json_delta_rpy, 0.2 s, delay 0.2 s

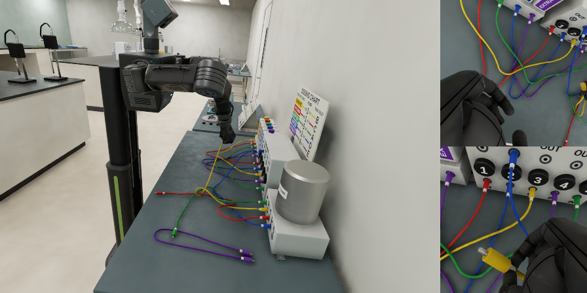R 406 -21 192, -36 49 -79, 81 -27 -53, 0, tips 15 31 91, 16 44 92, 6 38 52, -9 36 47, -18 35 43. L 328 247 366, -26 -91 -32, -43 -18 88, 11, tips 14 -23 91, 14 -56 92, 6 -37 62, -9 -33 55, -18 -33 50. Base. Camera 407 -1061 628, -2 91 -41, 99 6 9

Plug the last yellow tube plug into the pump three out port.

{"right": {"position": {"x": 10.2, "y": -3.5, "z": -2.9}, "rotation": {"roll": 0.9, "pitch": 2.8, "yaw": -7.5}}, "left": {"grip": 0.15}}
